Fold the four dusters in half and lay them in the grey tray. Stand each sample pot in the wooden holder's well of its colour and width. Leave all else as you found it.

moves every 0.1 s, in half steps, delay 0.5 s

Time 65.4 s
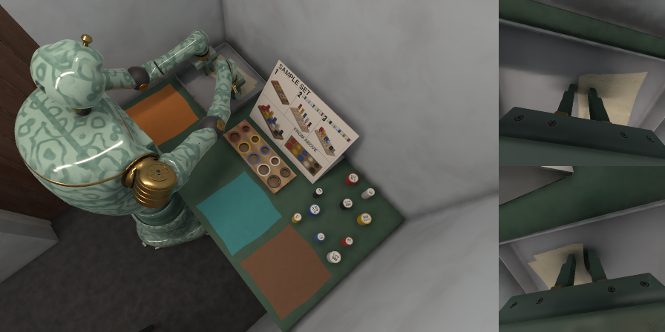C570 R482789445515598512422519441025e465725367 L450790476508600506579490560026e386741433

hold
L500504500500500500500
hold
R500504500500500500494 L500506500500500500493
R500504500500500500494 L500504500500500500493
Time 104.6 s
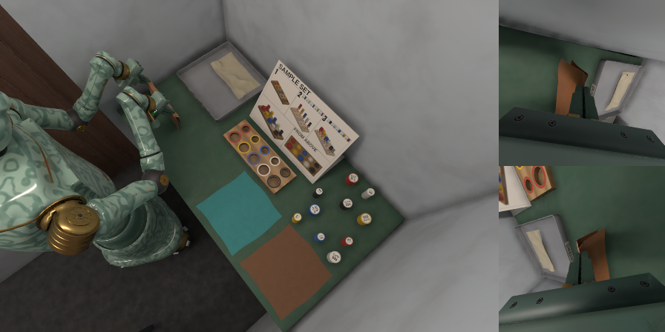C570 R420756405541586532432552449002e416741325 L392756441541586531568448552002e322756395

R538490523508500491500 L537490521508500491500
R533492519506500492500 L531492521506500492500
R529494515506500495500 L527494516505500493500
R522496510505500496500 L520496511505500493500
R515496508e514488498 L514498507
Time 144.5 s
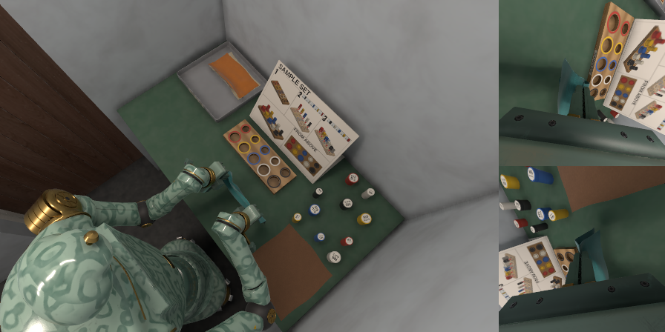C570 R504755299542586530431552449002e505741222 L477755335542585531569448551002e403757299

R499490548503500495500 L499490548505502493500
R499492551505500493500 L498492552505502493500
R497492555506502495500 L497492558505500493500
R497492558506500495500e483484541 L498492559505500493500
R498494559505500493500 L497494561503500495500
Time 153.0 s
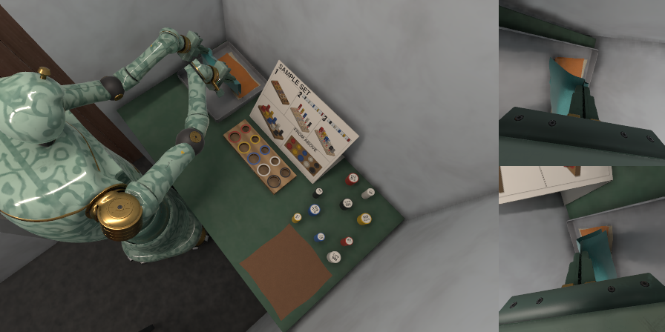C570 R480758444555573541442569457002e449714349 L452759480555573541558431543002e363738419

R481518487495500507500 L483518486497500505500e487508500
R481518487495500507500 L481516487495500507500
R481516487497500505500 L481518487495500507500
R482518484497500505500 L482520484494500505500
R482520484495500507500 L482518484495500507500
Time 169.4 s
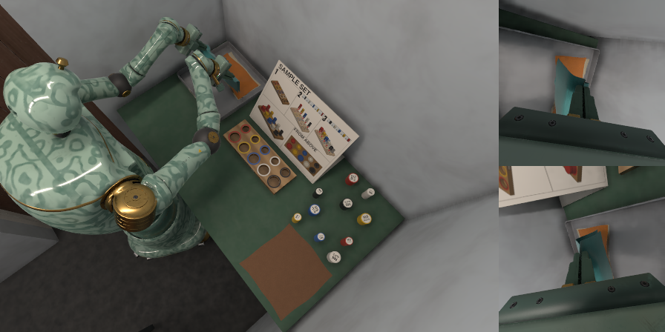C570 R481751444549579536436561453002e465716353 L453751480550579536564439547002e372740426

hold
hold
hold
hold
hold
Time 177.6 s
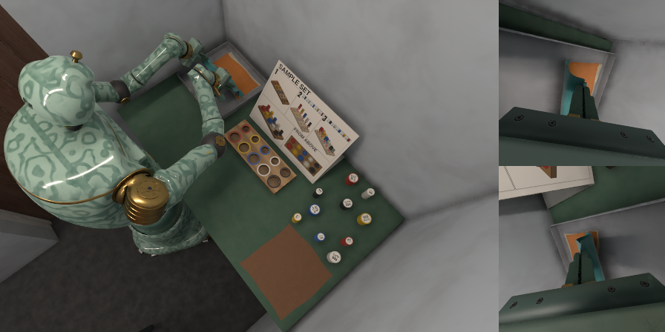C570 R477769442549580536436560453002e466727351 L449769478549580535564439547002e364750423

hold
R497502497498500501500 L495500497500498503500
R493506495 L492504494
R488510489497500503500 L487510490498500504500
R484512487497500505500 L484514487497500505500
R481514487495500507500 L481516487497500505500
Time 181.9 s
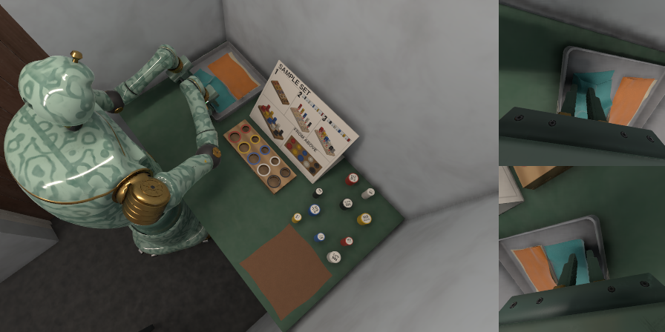C570 R458784427528594520424535445019e461737345 L430785464527594521576466555019e357756415

R499454496505500493500 L502454493505500493500e498498501
R503454495506500492505 L505452493506500492504e503500500
R509454495505500491500 L509452492506500492500e509500498
R512454495505500491500 L513454494506500492500e513498500
R513460497505500493500 L515462496505500493500e513496500
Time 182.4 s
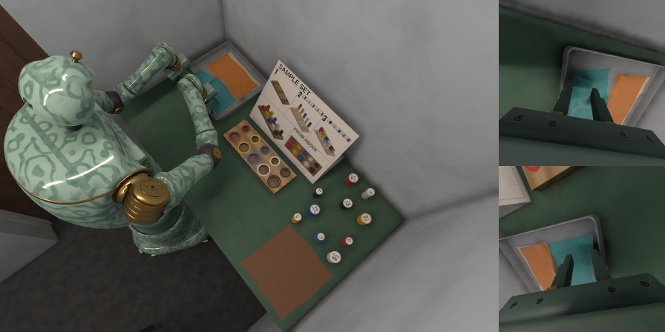C570 R457778427530593522425537445037e461737345 L429778463530593522575463555038e356756415

R512472495503500495500 L512472495503500495500e511498501
R506484498 L507484496
R502494499502500499503 L503494497500500497503
hold
L500500500500500500500
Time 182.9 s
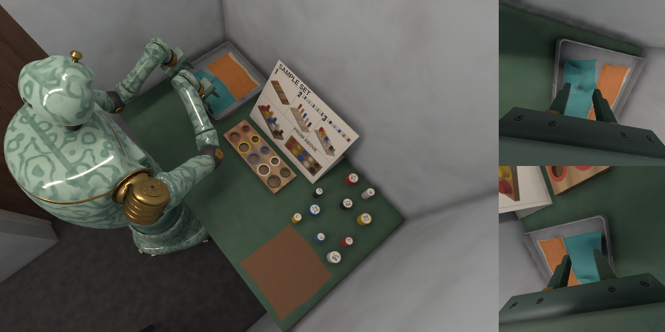C570 R459766425536589527428545447042e463737344 L431767461537589527572455553042e358756415

R500500500
hold
hold
hold
L505502506500500500495
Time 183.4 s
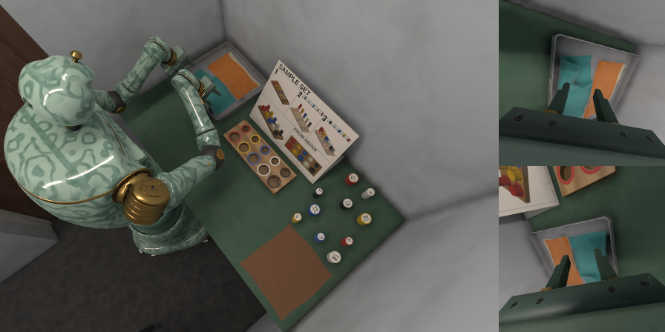C570 R460764425538588528429547448045e464737344 L433765461538588528571453552045e359756415

L511508514500500500485
L518514524
L524520529500500500489
L524524529
L523526528502500499491
L520528525
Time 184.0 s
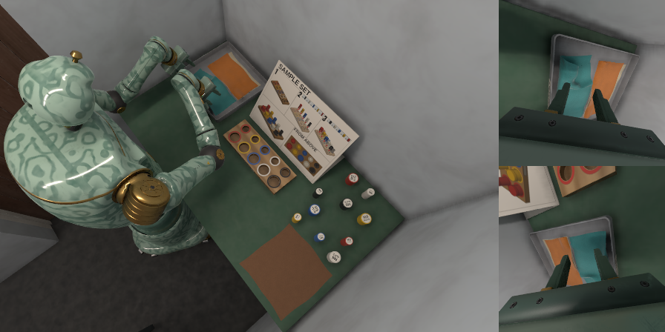C570 R460764425538588528429547448045e464737344 L434766462538588527571453552030e360755416

L517530520
L514532517
L513534515501500502491
L510538512
L509540511
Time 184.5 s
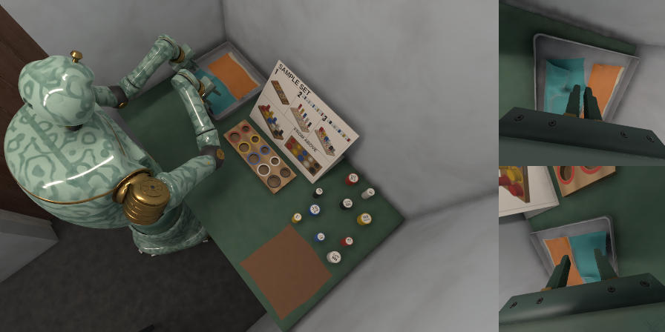C570 R460764425538588528429547448045e464737344 L440772469538588527571453552009e362752420

L505532506
L503522503
hold
hold
L500498500
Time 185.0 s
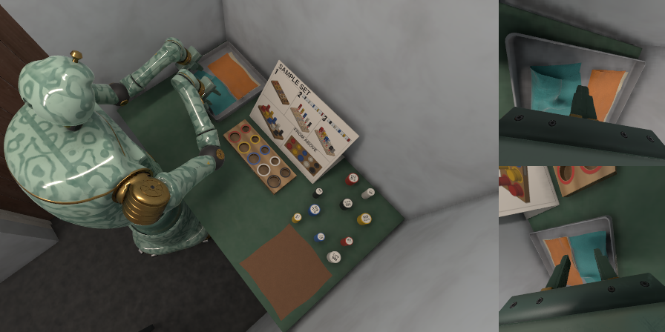C570 R460764425538588528429547448045e464737344 L443781474537589528572454552000e363751421

hold
hold
hold
L499500498
L499504498
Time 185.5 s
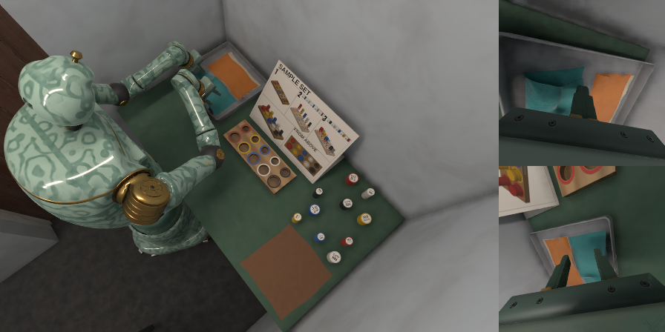C570 R460764425538588528429547448045e464737344 L444786474537588528571453552000e363751421

L499508498
L500508500
L500506500
L500506500
L499508498
L499508498
L499506498
L500506500
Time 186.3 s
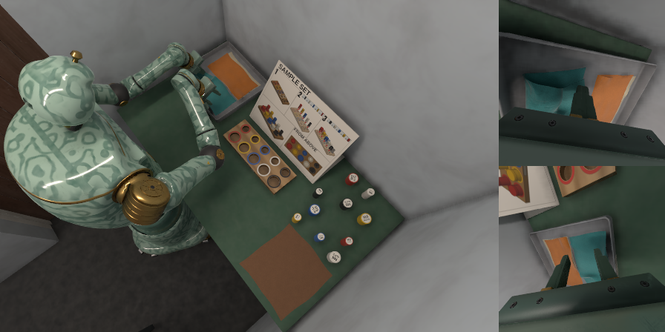C570 R460764425538588528429547448045e464737344 L444787475537588528571453552000e363751421

L500506500
L499498498
hold
hold
hold
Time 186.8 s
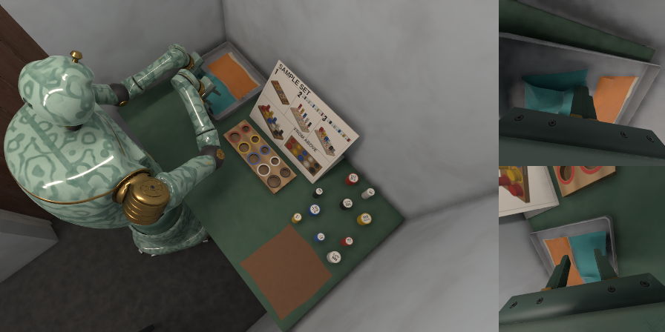C570 R460764425538588528429547448045e464737344 L444789474538588528571453552000e363751420

hold
hold
L500500500
L500500500499500498500
L501502502
L504502505
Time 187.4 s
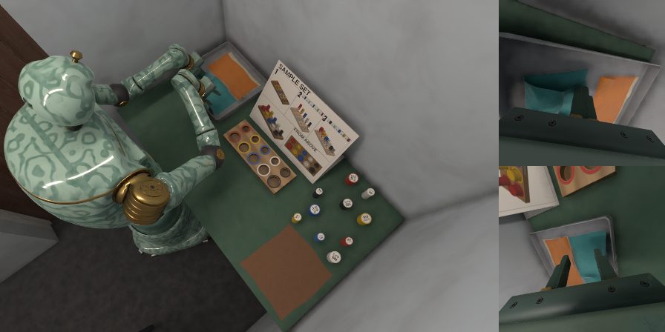C570 R460764425538588528429547448045e464737344 L444789474537588528571453552000e363752420

L505502506
L506502508
L506500508
L506500508
L506502508
L506502508
L506500508
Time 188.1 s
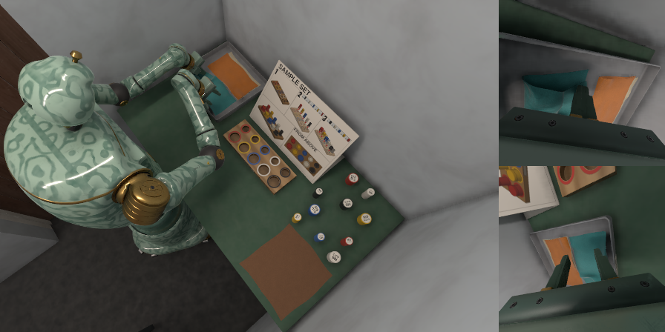C570 R460764425538588528429547448045e464737344 L445789476538588527571453553000e364751421

L506500508
L506500508
L505500506
L506500508
L506500508
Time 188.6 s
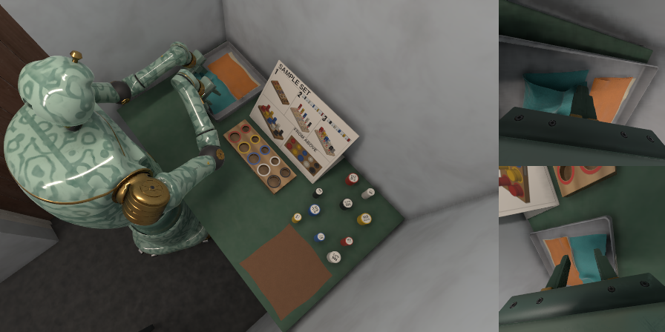C570 R460764425538588528429547448045e464737344 L447789478538588527571453552000e366749423

L505500506
hold
hold
hold
L500490500
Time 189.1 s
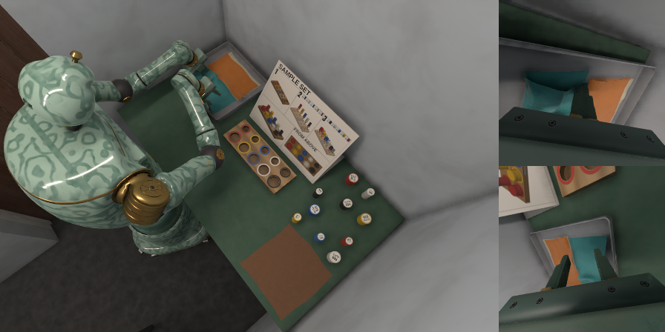C570 R460764425538588528429547448045e464737344 L449789480538588527571453552000e368748424

L500480500500498500510
L499468498500498500508
L497460497501500502512
L495458494
L492458491500500500509
L489460486
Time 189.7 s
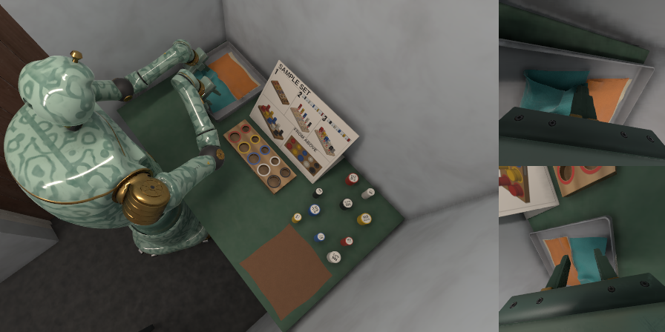C570 R460764425538588528429547448045e464737344 L449788480538588527571453553000e369747424

L485462482500500500508
L482466476
L479466471500500500507
L475468466e483514486
L471472462500500500507
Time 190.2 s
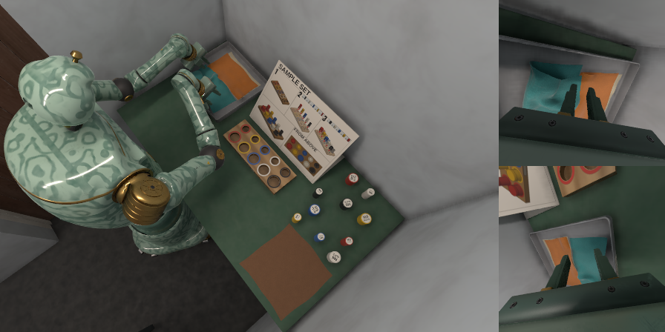C570 R460764425538588528429547448045e464737344 L447777478538588528571453553020e369748423

L468474459
L468478459
L473486465
L480492475
L491496486
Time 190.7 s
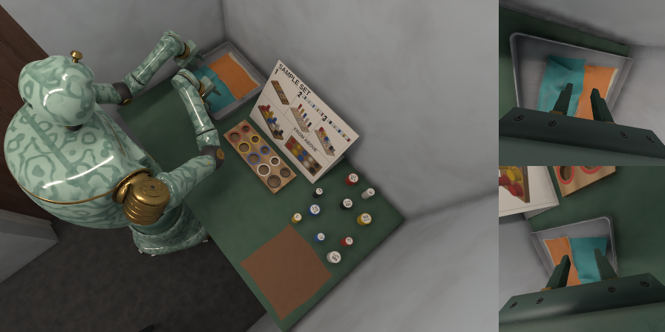C570 R460764425538588528429547448045e464736344 L442769471538588528571453552042e365751419

L498498494498500501503
hold
L500500500
hold
hold
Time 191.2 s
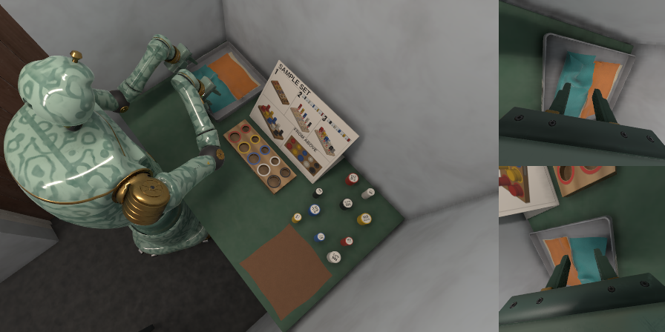C570 R460764425538588528429547448045e464736344 L435764463538588528571453553042e362755414

hold
B500499498
B500496492
B500491482
B499486472
B498482463
B498478455
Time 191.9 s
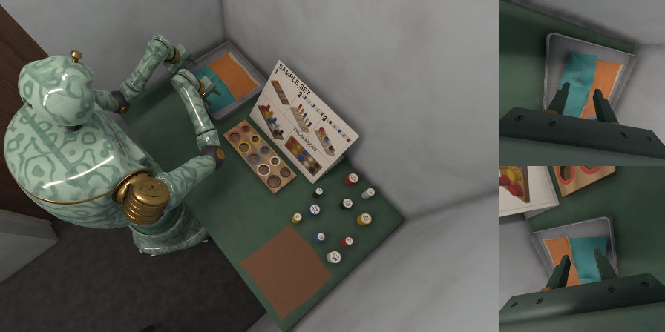C570 R460764425538588528429547448045e464736344 L435764463538588528571453553045e363755414

B498474447
B497471439
B497468434
B497465428
B496463424
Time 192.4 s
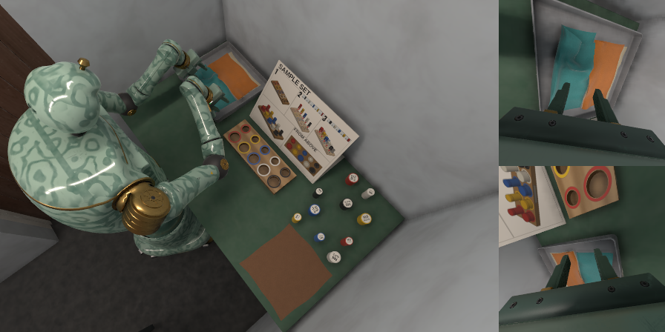C570 R473764412540588524424547455045e470736328 L452764451540588524576453546045e378755409

B495462421
B495460419
B496460417
B496460418
B495461419
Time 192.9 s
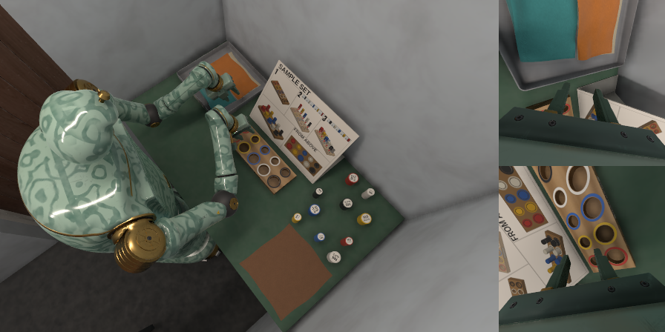C570 R501764372545588514415547474045e478736290 L489765416545588514584453526045e409755391

B495462421
L496496499500500498500 B496464425
B497466430
L500500502 B497468436
B497472442
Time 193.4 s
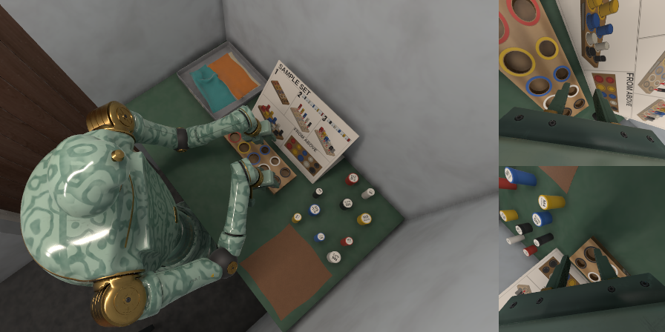C570 R521764315547588500412547501045e474736243 L523765360547588500588453500045e438755361

B498475449
B499479457
B499484466
B499488476
B500493485
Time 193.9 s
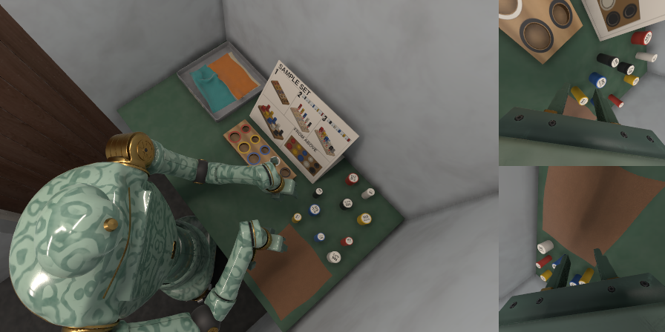C570 R523764263545588488415547524045e460736207 L537765306545588488585453477045e455755330

hold
hold
hold
hold
hold
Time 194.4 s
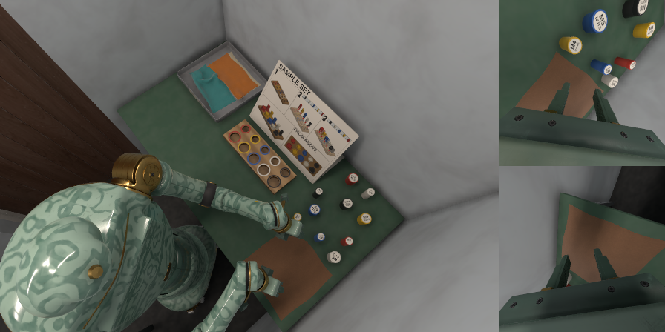C570 R518764237543588482419547535045e450736192 L538764277544588482581453466045e460755315

hold
hold
R498500500500504502500 L503500495500504502500
R498502500503508504500 L509502490503508504500
R498506500505512505500 L516506485505512507500
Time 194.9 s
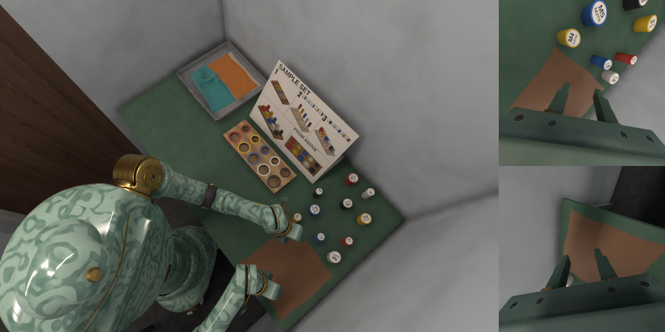C570 R518764236543588482419547535045e450736192 L538764277544588482581453465045e460755315

R496510499506516509500 L521508482506516509500
R494512499506520511500 L525512478506520511500
R494516501508522511500 L525516478508522511500
R494520501508522511500 L523520478508524511500
R494522501508524511500 L521520480508524511500
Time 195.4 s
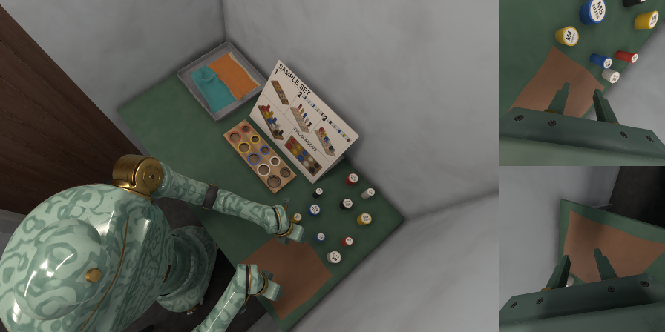C570 R518765236540590481420544541045e450737193 L540765275540590481580456460045e463753313

R494522503508524511500 L517522483506522511500
R492524503508522511500 L516524485506522513500
R492526503510520512500 L514526486510520512500
R494528503513518514500 L512528486512518512500
R493532505514514514500 L510532488514516514500
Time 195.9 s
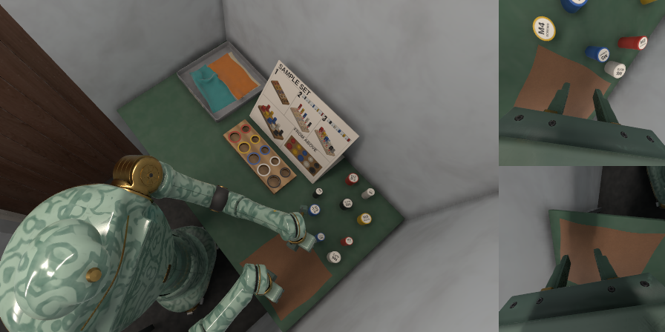C570 R517770236526595481426533559045e450737199 L547770269526595481574468441045e473746310

R493536507516512513500 L509536492517514515500
R493538505516512513500 L507536495516510513500
R495534505516510511500 L503534495514508512500
R495528505514508510500 L502526498510508509500
R495518505509506507500 L500518498507506505500
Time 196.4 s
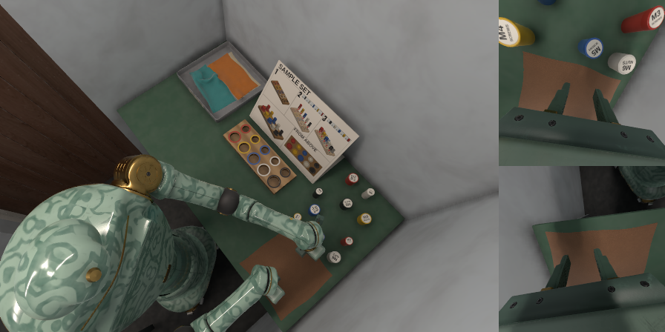C570 R515777237511599487435517574045e451736202 L551778265511599487565483426045e481738304

R496508503 L500508500505502503500
L500502500
hold
hold
R500504500 L498504500
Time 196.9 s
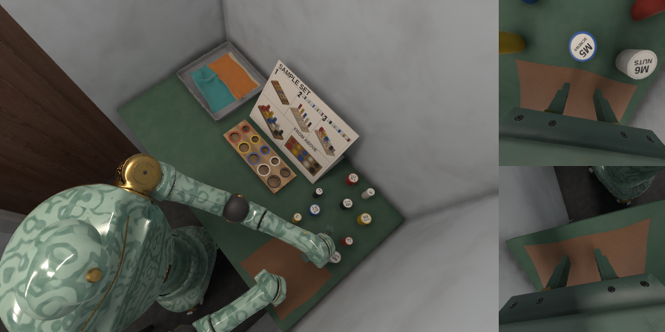C570 R514786238501600499440501580045e451736203 L552786264501600498560498420045e487728297

R498510500 L498508502
R498512500 L498510502
R498510500 L498510502
R498510500 L496512503500502498500
R498510500 L496512503
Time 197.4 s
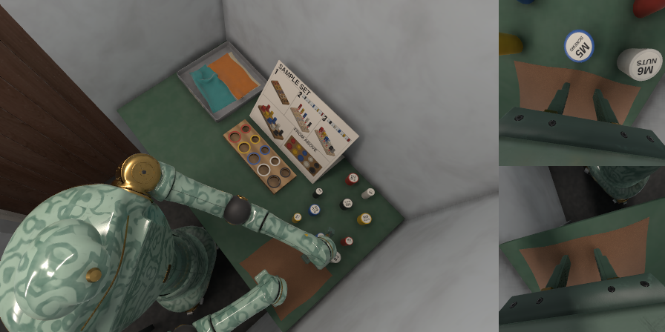C570 R514787239500600500440500580045e451736203 L552787264500600500560500420045e487727296

R498506500
hold
hold
hold
hold
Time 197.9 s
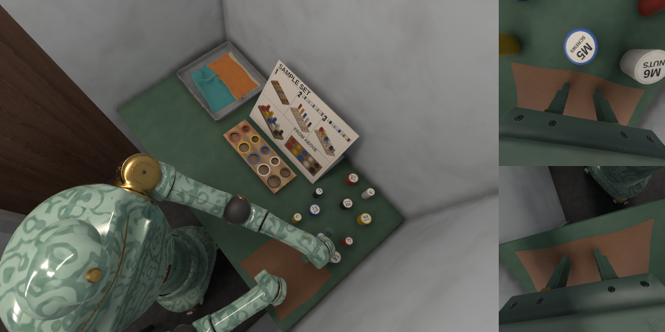C570 R514789239500600500440500580045e450736203 L552790264501600500559499419045e486729297

R500500500 L500500500
R500504500 L500504498
R498506500 L500506498
R498506500 L498506500
R498506500500500500497 L498506502
L498508502
hold
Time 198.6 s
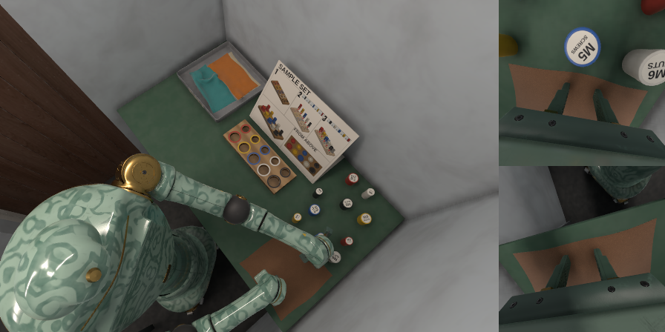C570 R514791239500600500440500580045e450736203 L552791264501600499559499419045e486728297

hold
R500508498
R500506498
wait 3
R500506498500500502500 L498508502500500502500
hold
R498506498500500500503 L498508500502500502497
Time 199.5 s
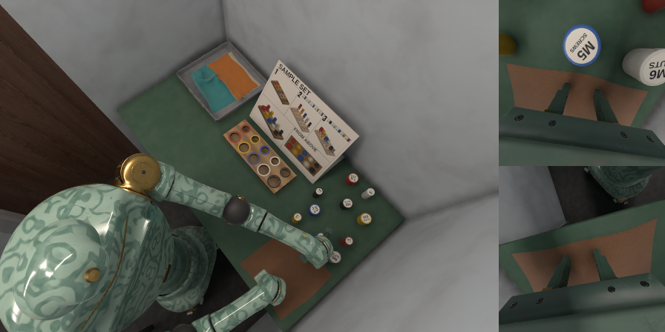C570 R514791239500600500440500580042e450736203 L552791264501600499559499419045e487728297

L498508502502500502490
L498508502502500502504
R500506498500500502497 L497508505502500500509
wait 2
L498508500500498502500
hold
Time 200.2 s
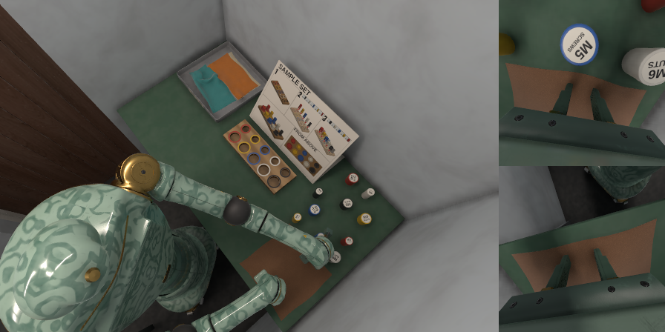C570 R514791239500600500440500580045e450737203 L552791264500600500559500419039e487727296

hold
R498506500500500500503
hold
hold
hold
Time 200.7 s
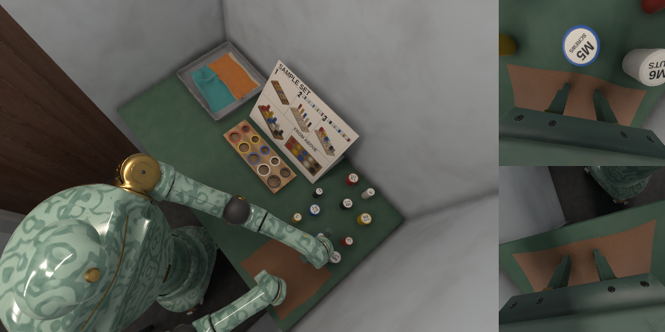C570 R514791239500600500440500580042e450736203 L552791264501600499560499420044e487727296

R500508498500502502500
L498506502500500500500
R500506498500500502500
L498508500
hold
hold
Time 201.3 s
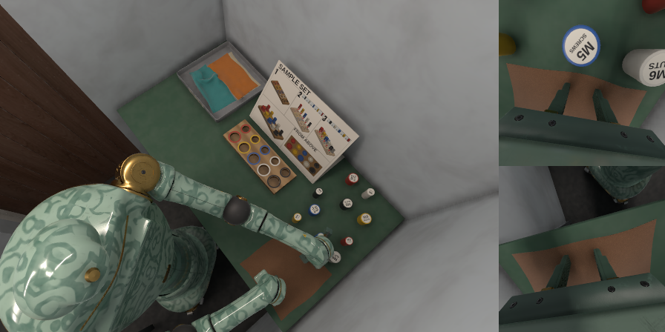C570 R514791239500600500440500580044e450736203 L552791264501600499560499420044e487727296

R500506498502500502497
R500506498502500502490
R500506498500502500497
hold
R500506498500500502500
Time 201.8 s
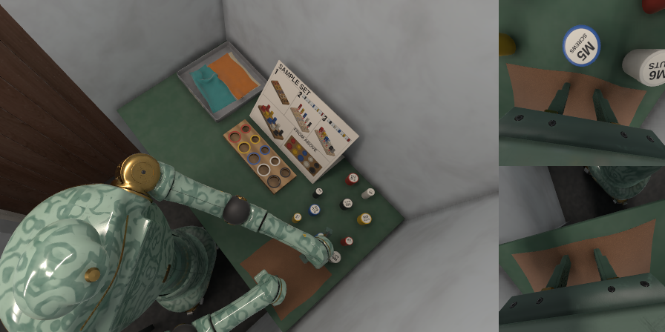C570 R514791239500600500440500580045e450736203 L552791264501600499560499420044e487728296

R500506498500500502509
hold
hold
hold
hold
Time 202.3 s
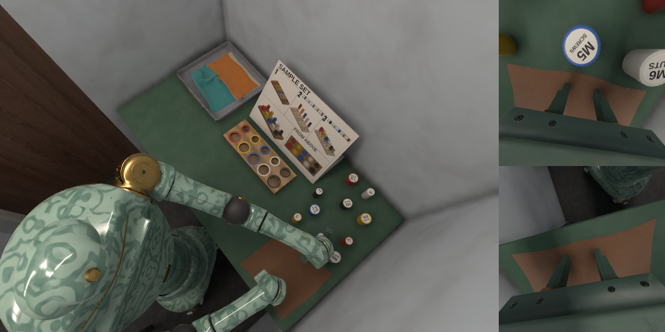C570 R514791239500600500440499580043e450736203 L552791264501600499560499420044e487728296

R500506498500500500500 L498510500
hold
R500508498 L498508500
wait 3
R500506498500500500494 L498508500500500502494
hold
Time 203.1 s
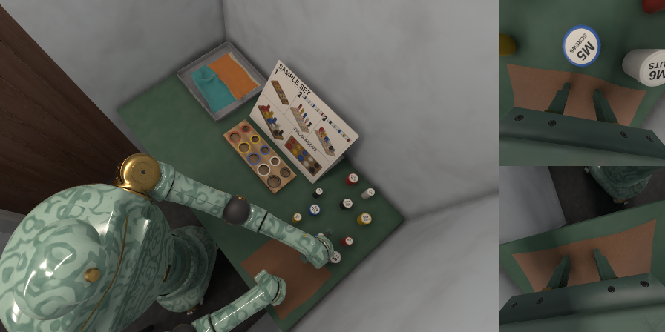C570 R514791239500600500440500580043e450736203 L552791264501600499560499420044e487728296

L498508502500500500497
L498510502500500500490
R500508500500500502493 L496508503500500500495
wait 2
R498506500 L498510500500500502500
R498506500500500500493 L498510500500500502494
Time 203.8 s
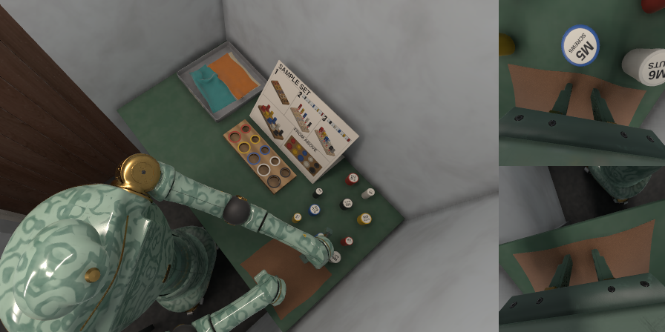C570 R514791239500600500440500580038e450737203 L552791264501600499559499420029e487727296

hold
L498508502
hold
R500506500500502502494 L498508502500500500494
hold
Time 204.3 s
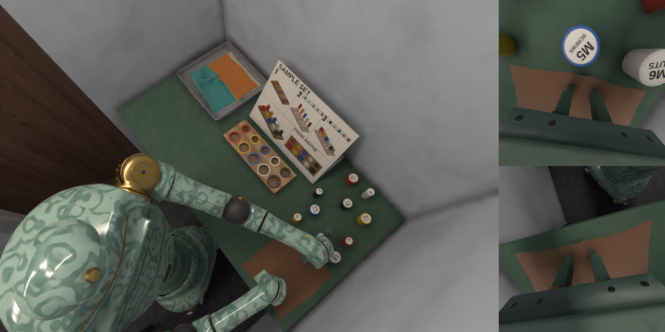C570 R514791239500600500440500580024e450736203 L552791264501600499559499420025e487727296

R498506500500500500500
L498508502502500502497
R500506500500500500494 L498510502500500500494
L498508502500500500500
R500508500
hold
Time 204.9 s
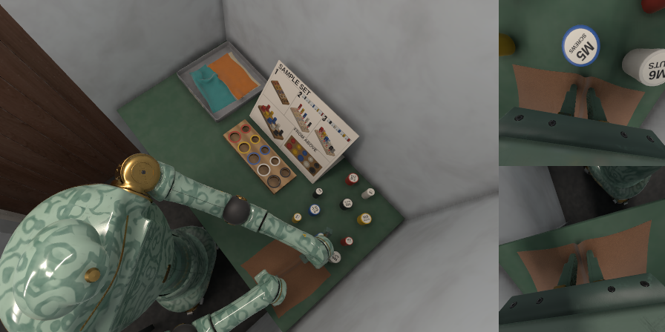C570 R514791239500600500440500580019e450736203 L552791264501600499559499419020e487728296

R500506498500500502493 L498510502500500500493
R500506500500500502493 L498510502500500500493
R500506500500500500495 L498508502500500502495
hold
hold
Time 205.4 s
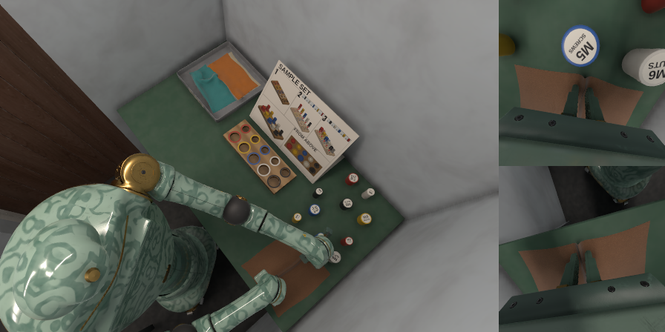C570 R514791239500600500440500580013e450736203 L552791264501600499559499419014e487727296

hold
hold
hold
R500508498
hold
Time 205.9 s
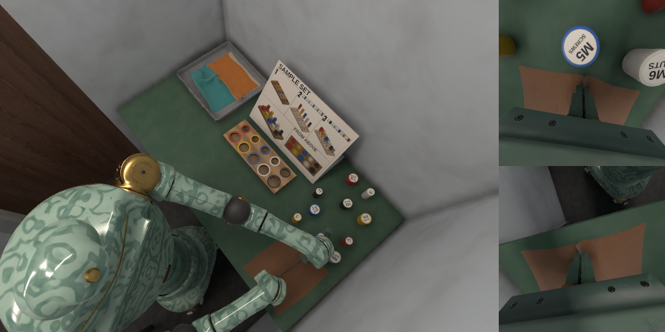C570 R514791239500600500440500580002e450736203 L552791264501600499559499419002e487727296

hold
R500502498498502500500 L498504502500498500500
R500496498498502498500 L498498502498500498500
R500488498495502497500 L498490502495500497500
R500480500493500495500 L498480502495500495500
R498474500491502493500 L496474501493500495500
R500468498489502494500 L496468501491502493500
R500464498488502492500 L496464503490500491500
R502460498488502492500 L497462505488500492500
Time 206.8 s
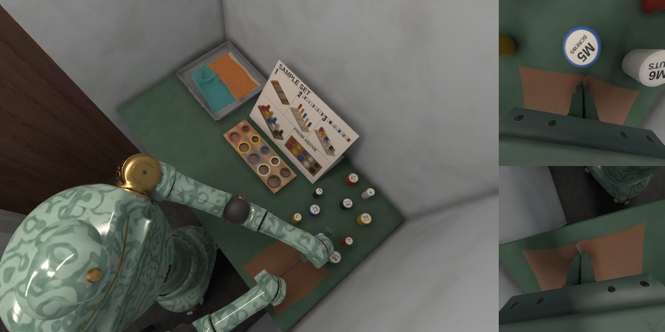C570 R514789238502600498441503581002e450737203 L552790264502600497559496420002e486730298

R500460498486498490500 L496460503488498492500
R502458498486494490500 L498460502488494490500
R501458496486492490500 L496460503488492490500
R501458496486492490500 L495458505486492490500
R501458496486492490500 L495458505486492488500
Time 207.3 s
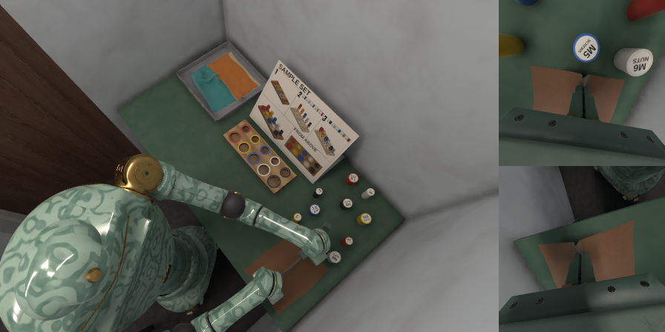C570 R514781238508599489443513581002e449737204 L551782265509599489558486420002e482736303

R501458496486492488500 L495458507488492488500
R501460496486492488500 L493460505488492490500
R501462496486492490500 L491462508488492490500
R504464497486492490500 L491464510488492488500
R504466499488490488500e503496493 L491466510488490488500e483516521
